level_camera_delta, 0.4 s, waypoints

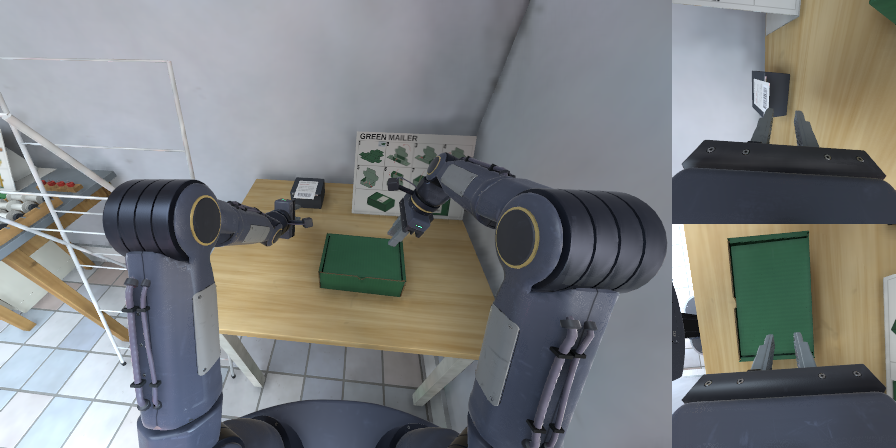R 156 484 461, -37 93 5, 11 0 99, 28. L -131 531 616, 21 49 85, -6 87 -49, 30. Base. Camera 1430, 0 69 73, 100 0 0

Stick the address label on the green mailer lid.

R500501500 L482511555530524488500 B500500500
